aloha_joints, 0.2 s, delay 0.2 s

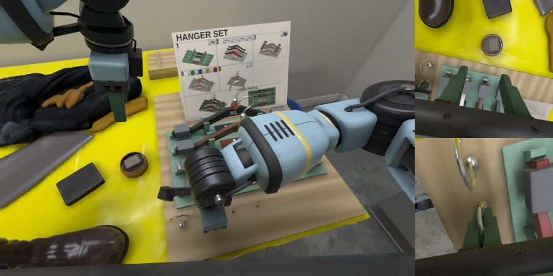R joints 111 15 -103 120 -104 81 6, 329 -11 55, -1 0 -100, 98 19 -1, 4. L joints 140 30 -98 100 107 -102 -10, 479 160 285, -4 22 -98, 98 20 0, 48. Torso joints 390. Base. Head -2 52. Camera 195 -3 536, 61 -2 -79, -4 -100 0
[2.438, 0.520, -1.707, 1.748, 1.860, -1.788, -0.172, 0.44, 1.929, 0.254, -1.805, 2.091, -1.809, 1.406, 0.106, 0.03, 0.390, 0.000, 0.000, 0.000, -0.036, 0.909]

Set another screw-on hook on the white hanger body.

[2.438, 0.520, -1.706, 1.749, 1.860, -1.788, -0.172, 0.44, 1.958, 0.259, -1.771, 2.108, -1.766, 1.429, 0.107, 0.00, 0.390, 0.000, 0.000, 0.000, -0.035, 0.909]
